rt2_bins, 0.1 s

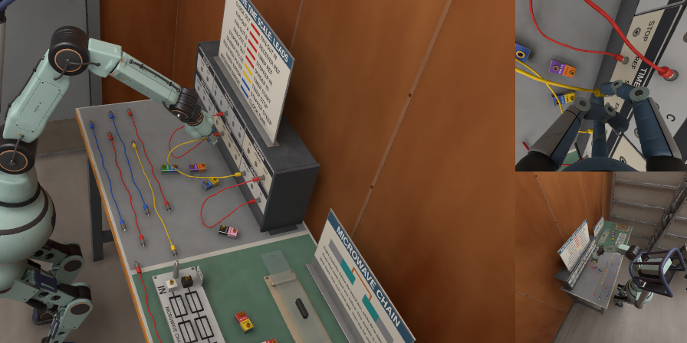R 554 -27 148, 47 27 -84, 88 -16 45, 17, tips 0 28 102, 11 1 143, -10 1 142. Base. Camera -18 -1400 1418, 36 64 -68, 92 -36 16

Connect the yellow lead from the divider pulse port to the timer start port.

0 134 128 120 130 128 131 251 128 128 128 128 128 128 128 128 128 128 128 128
